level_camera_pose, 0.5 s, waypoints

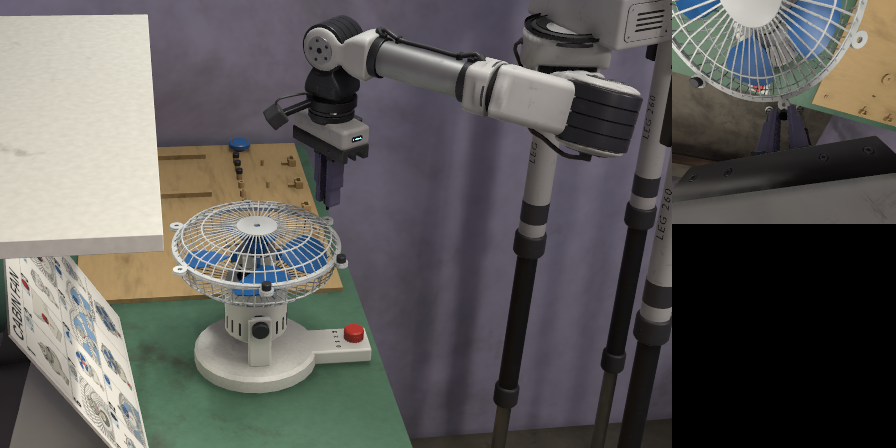R 16 699 1428, 0 100 0, -63 0 78, 12. Base. Camera 930, 2 46 89, 100 -4 0
R504675607500600500437500578012 B500500500

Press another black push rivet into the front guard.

R504679607500600500437500578000
